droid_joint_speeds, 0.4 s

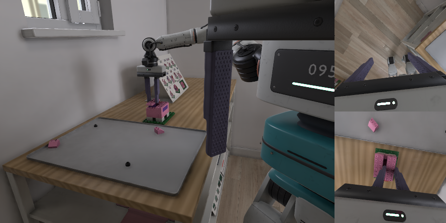R joints 54 121 -68 87 -72 82 -72, 183 -690 97, 0 0 -100, 65 -76 0, 31. L joints 113 26 -81 91 -68 108 -111, 428 104 263, 0 0 -100, 0 -100 0, 128. Torso joints 279. Base. Camera 582 201 386, -44 -83 -34, -88 48 -3

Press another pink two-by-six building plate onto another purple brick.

[0.00, -0.02, -0.02, -0.01, 0.00, -0.03, 0.00, 0.84, 0.00, 0.00, 0.00, 0.00, 0.00, 0.00, 0.00, 0.00, 0.000, 0.000, 0.000, 0.000]
